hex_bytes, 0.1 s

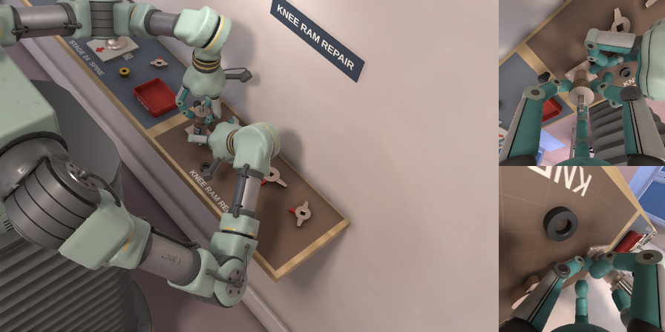R 28 985 827, -38 72 58, -41 -69 59, 17, tips 0 11 140, 16 10 109, -16 9 109. L 4 913 854, 0 100 0, 61 0 -79, 34, tips 0 24 146, 22 -13 147, -22 -12 146. Base. Camera 1814, 10 79 61, 99 -12 0

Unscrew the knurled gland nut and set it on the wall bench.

800800800800800800C40800800800800800800800800800800800800800800800E1F8007C77D77B38247BF8418307BF800800800
